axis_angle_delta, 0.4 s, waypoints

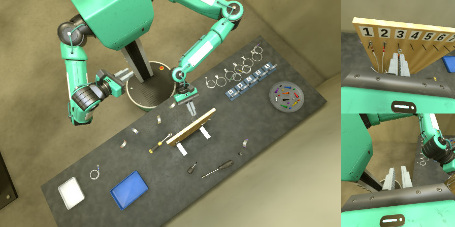R 420 -135 550, -27 84 -48, 95 31 1, 16. L 691 18 359, 83 -14 -54, -16 -99 1, 4. Base. Camera 818 -134 1183, -22 7 -97, 57 82 -8

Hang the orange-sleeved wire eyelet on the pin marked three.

right position: 0.0 0.0 0.0; rotation: 0.52 -0.73 0.45 0.2
left position: 1.9 -0.1 -0.6; gripper: 0.0
base: 0.0 0.0 0.0
